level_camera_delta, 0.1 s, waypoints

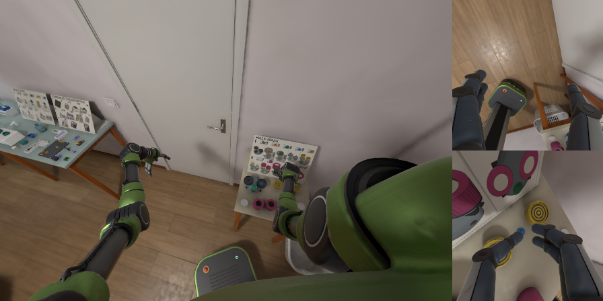R 431 956 467, 50 86 -9, 59 -41 -69, 13, tips 0 -16 146, 12 15 146, -12 15 146. L -419 802 507, -1 100 4, 63 -3 78, 126, tips 0 75 145, 12 -74 147, -12 -74 147. Base. Camera 1832, 0 79 62, 100 0 0

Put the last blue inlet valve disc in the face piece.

R510501493514541513499t500500500i500500500m500500500 L500500500500500500500 B500501500
